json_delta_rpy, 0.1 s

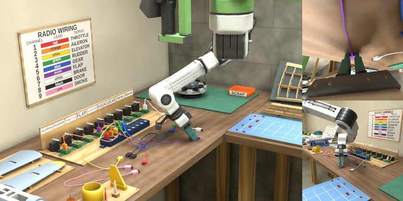R 570 -137 18, -33 -47 -82, 82 -57 0, 17. Base. Camera -406 1360 756, 59 -74 -31, -79 -61 -3

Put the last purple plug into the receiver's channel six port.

{"arm": {"position": {"x": 0.3, "y": 0.2, "z": 2.5}, "grip": 0.00}}
